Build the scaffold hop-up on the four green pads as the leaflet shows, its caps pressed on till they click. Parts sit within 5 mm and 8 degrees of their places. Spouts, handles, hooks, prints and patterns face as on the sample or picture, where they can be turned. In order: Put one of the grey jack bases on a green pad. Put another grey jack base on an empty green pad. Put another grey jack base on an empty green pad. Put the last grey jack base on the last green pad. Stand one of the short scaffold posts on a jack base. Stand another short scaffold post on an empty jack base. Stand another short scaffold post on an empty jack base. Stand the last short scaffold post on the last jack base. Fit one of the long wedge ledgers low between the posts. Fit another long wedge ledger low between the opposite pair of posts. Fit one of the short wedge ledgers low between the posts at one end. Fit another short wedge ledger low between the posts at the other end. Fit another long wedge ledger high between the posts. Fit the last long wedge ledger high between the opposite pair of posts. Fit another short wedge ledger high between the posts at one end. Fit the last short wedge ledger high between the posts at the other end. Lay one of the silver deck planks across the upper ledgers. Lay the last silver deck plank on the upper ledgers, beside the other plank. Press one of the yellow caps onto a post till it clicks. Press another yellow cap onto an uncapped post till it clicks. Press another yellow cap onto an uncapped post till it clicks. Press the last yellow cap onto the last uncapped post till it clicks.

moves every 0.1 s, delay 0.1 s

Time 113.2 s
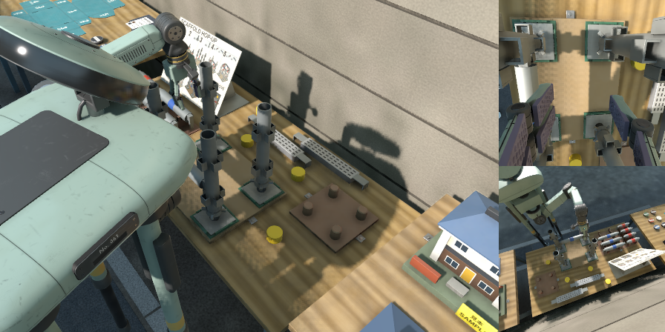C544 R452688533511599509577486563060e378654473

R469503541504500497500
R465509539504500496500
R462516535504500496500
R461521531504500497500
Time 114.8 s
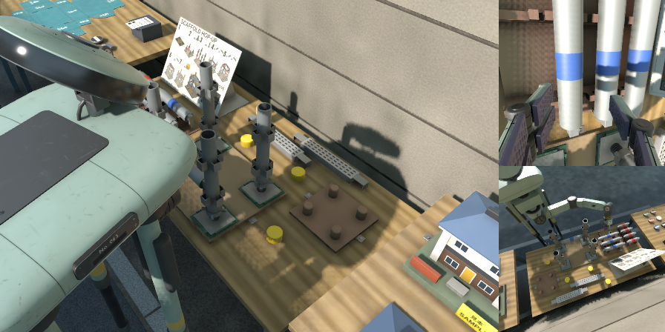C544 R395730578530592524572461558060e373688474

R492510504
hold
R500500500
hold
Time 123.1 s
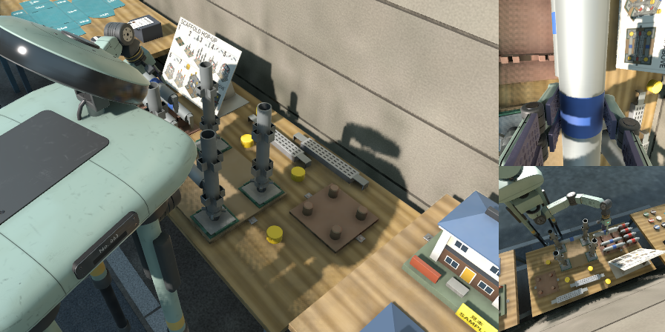C544 R420703572530592525572461558041e373674475

R533471471
R534475467
R534480464
R533485463
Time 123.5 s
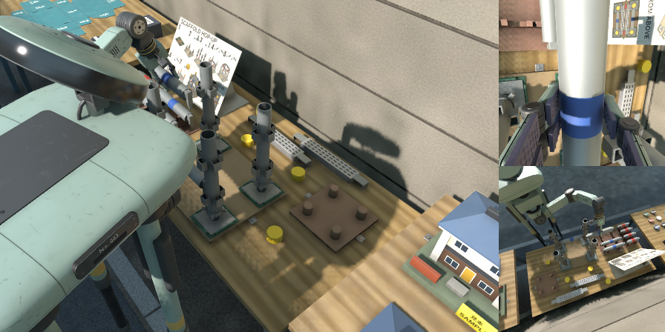C544 R435691559530592525572461558041e372668472

R533489461
R532494460
R531498459e496493492
R528506460e494497491
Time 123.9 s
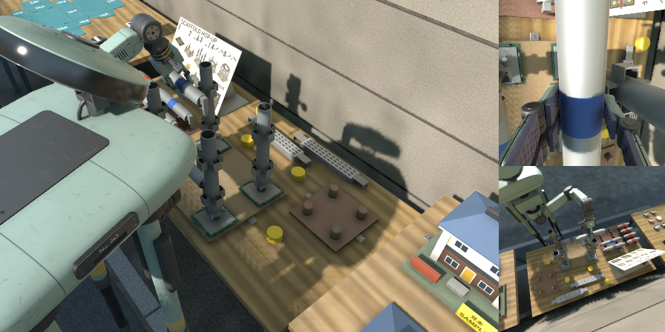C544 R449687543530592525572461558041e370664468

R523514462e494501492
R522522466500500499500e495505494
R525528469
R528531475500501500500
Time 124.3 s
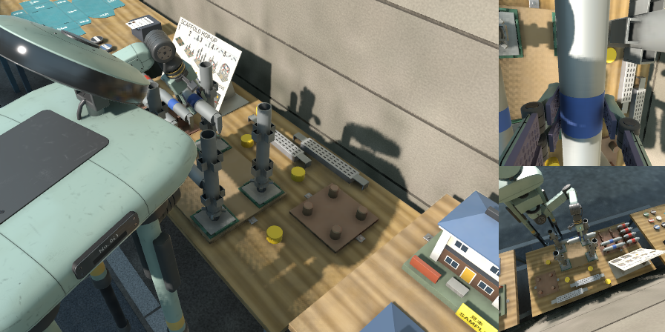C544 R460693526530592526571461558041e368663465

R530530485
R533528496
R533525505
R528519508
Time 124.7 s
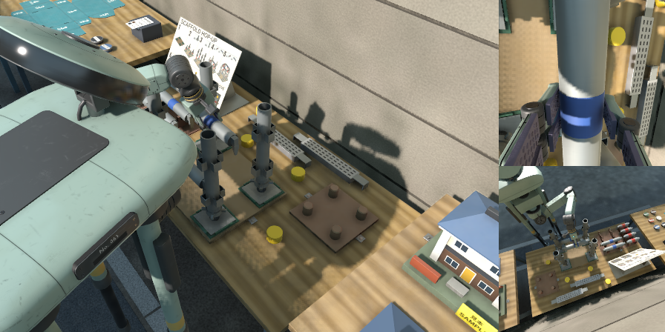C544 R473708519530592525572461558041e372666471

R519511508
R510504505501500499500
hold
hold
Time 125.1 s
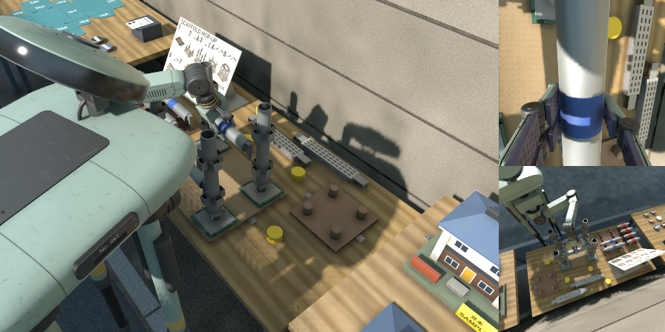C544 R482714522530592525572461558041e378667479

hold
hold
hold
R504499505500500501500
R509501510
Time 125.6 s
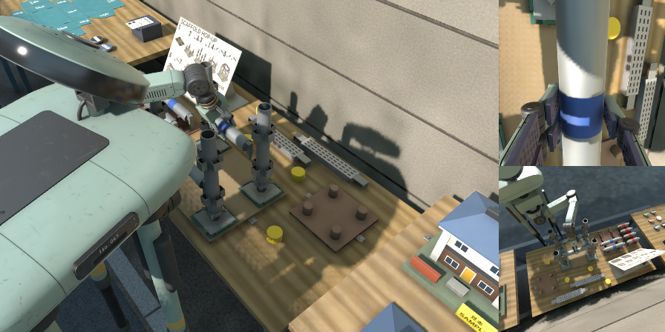C544 R482714523530592526572460557041e378667479

R512502510
R511502509
R508504506501500500500
R505508505
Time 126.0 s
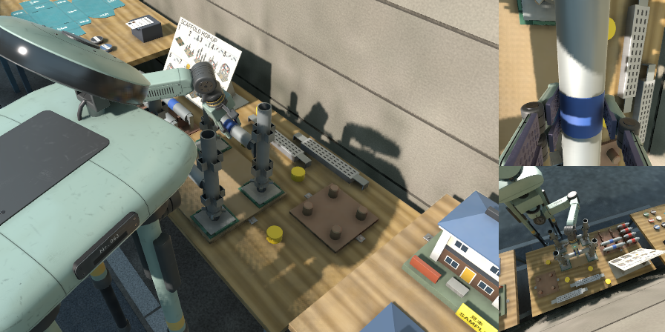C544 R487716527529592525572461558041e383666483

R503511502
R501511501
R499512500
R499512499
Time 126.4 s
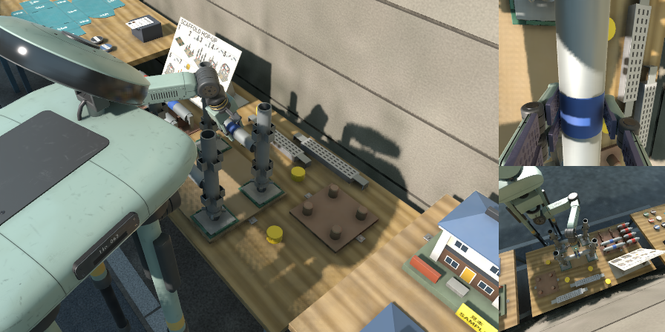C544 R489721528529592526572461557041e385668485

R499513499
R499513500
R499512501
R499511500
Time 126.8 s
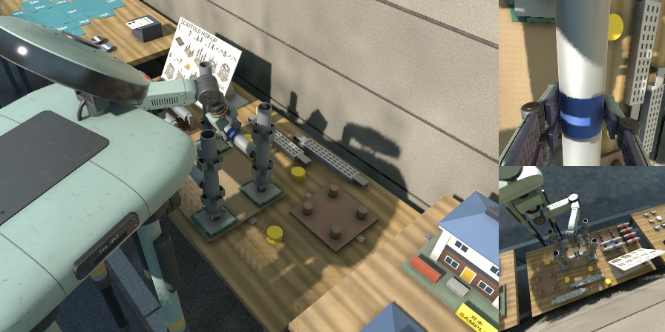C544 R489727528529592526572461557041e384672485

R499505500
hold
hold
R500502500500500501515
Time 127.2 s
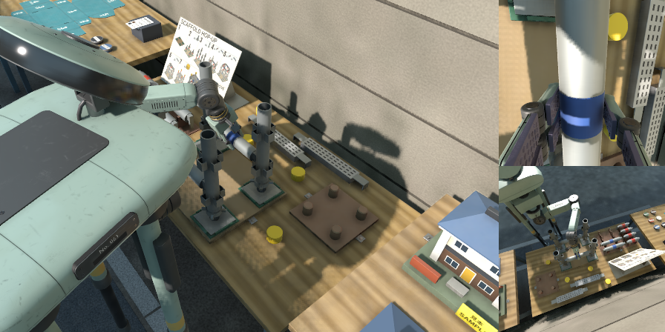C544 R488730528530592526572461558041e384673485

R500501500
hold
hold
hold
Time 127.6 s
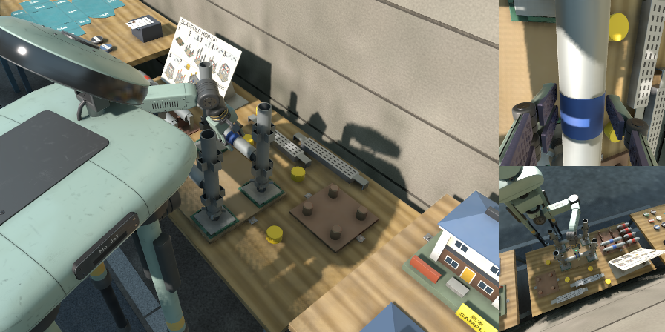C544 R488730528529592526572461558056e384673485

R500500500
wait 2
R497491498
R494481495
R490471491498500503500
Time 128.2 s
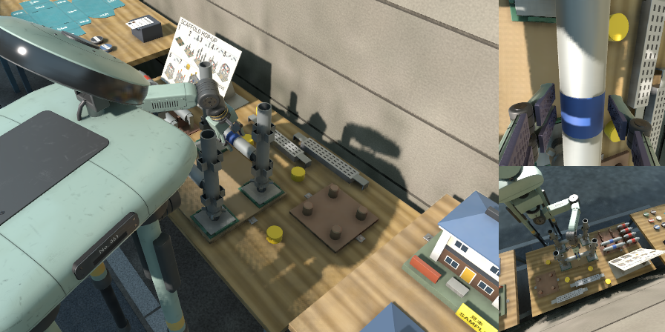C544 R488729528529592526572461558057e384672485

R487464489495500506500
R484458489493500508500
R481456488492500510503
R480457488492500510500
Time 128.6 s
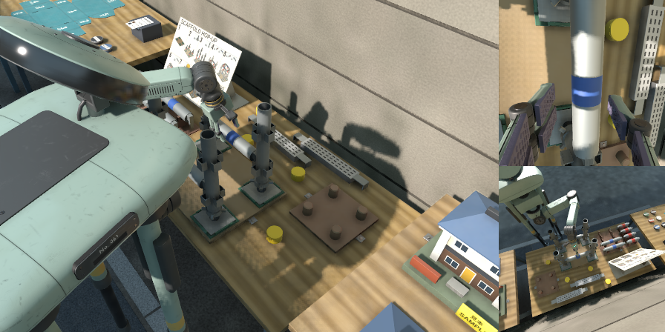C544 R482714524522595520574470560057e383663482

R479457489491500510500
R478459490491500510500
R479463491492500509500
R484471493494500508500
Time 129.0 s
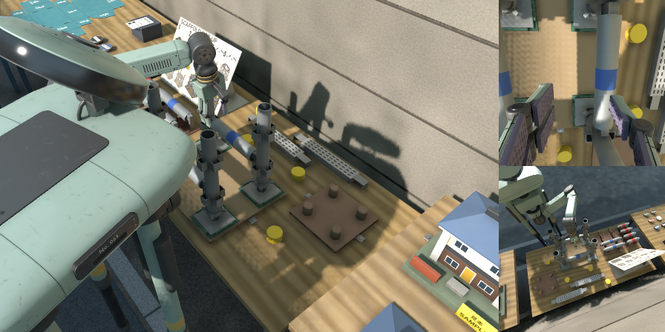C544 R473696519508599508577488562060e386651479

R489480496496500506500
R494489498497500503500
hold
hold
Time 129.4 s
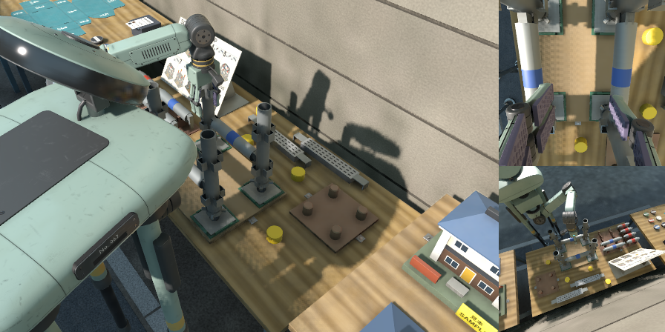C544 R468686516500600502578499563060e388645478

hold
hold
hold
Re500508505
Re500514509
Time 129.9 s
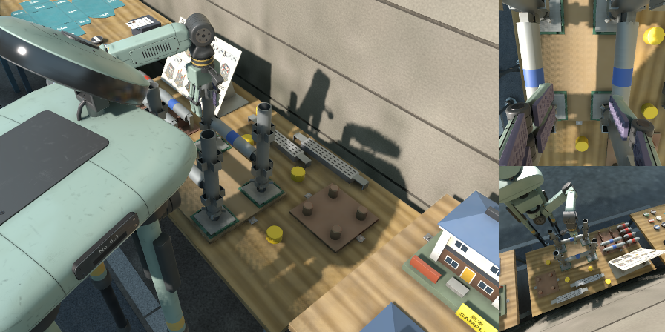C544 R468686516500600501578499563060e388645478

hold
hold
hold
hold
B501502500
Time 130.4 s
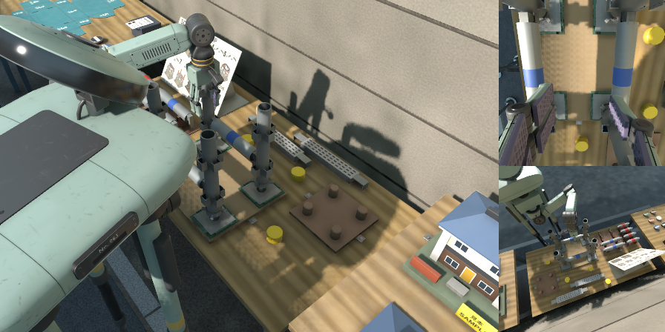C544 R468686516500600501578499563060e388649480

B502506500
B502509500
B503512500
B505516500
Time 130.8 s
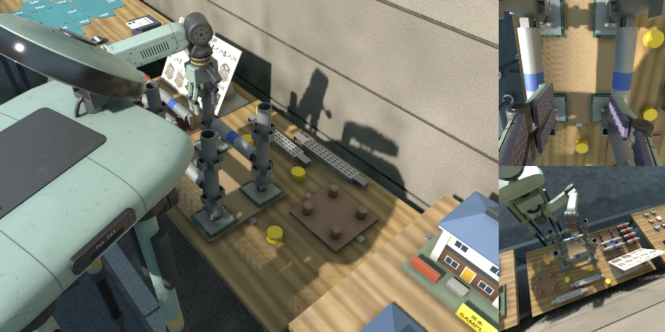C544 R466686519500600501578499563060e387649482

B506519500
B507522500
B507524500
B508527500
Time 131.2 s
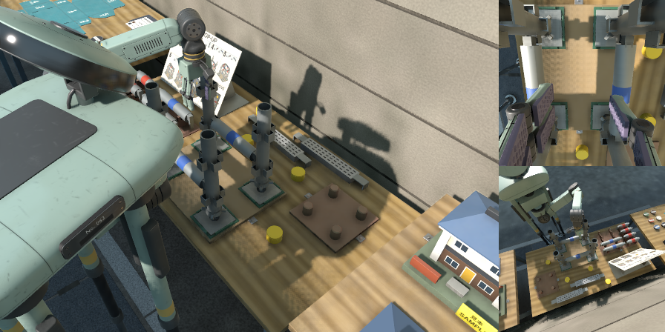C544 R460686525500600501578499563060e381649488

B509529500
B510533500
B511535500
B511537500
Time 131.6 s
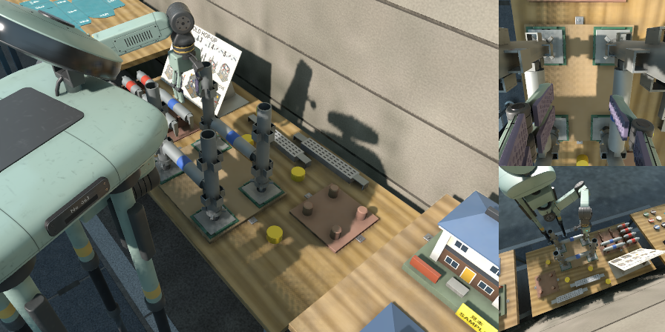C544 R452686536500600501578499563060e373649498

B512538500
B512540500
B513542500
B513542500
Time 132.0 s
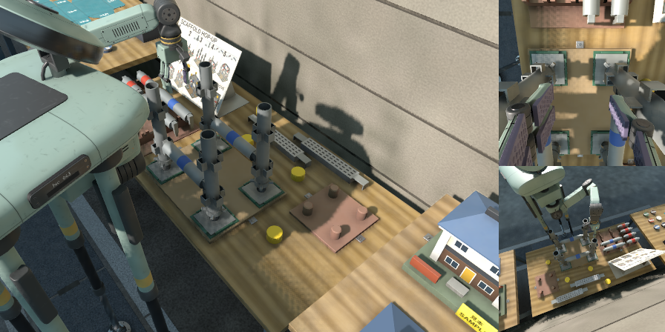C544 R440686550500600501578499563060e361649512

B513544499
B513545499
B514545500
B514546500
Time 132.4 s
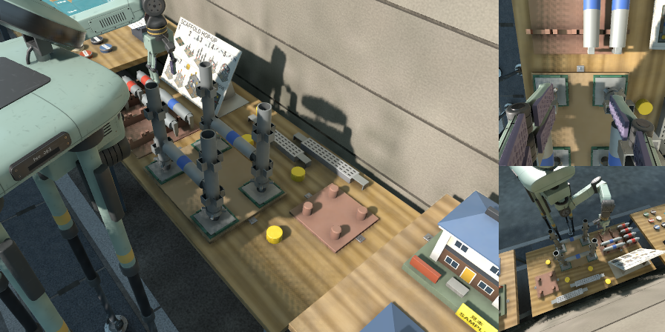C544 R427686564500600501578499563060e349649527

B514545500
B513544500
B513543500
B513543500
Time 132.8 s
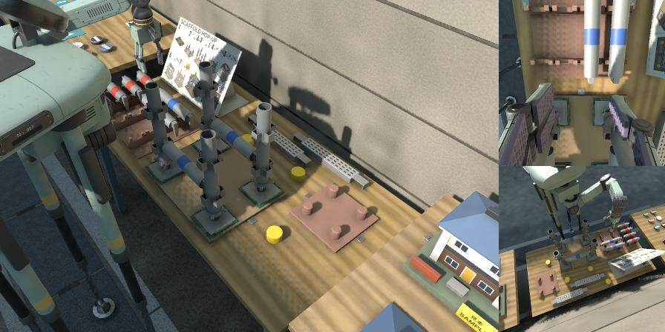C544 R414686580500600501578499563060e335649543

B513543500
B513542500
B512540500
B512539500
